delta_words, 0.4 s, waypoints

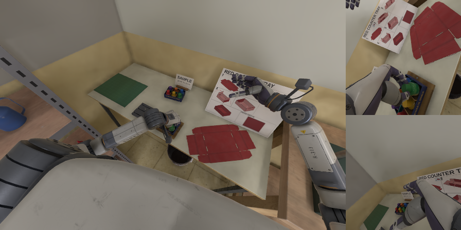R 259 327 388, -89 29 36, 36 -8 93, 96, tips 15 -12 123, 21 106 124, 4 106 125, -13 107 122, -28 104 102. L -6 586 348, -13 96 24, -86 1 -50, 16, tips 14 -30 125, 24 -62 126, 6 -62 125, -10 -43 56, -22 -42 51. Base. Camera 673, 0 81 58, 100 0 0

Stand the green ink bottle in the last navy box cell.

R right 0 L down 27 tipaway 0 close 15t502485496i499509497m500507497r500500500l500500500 B500500500
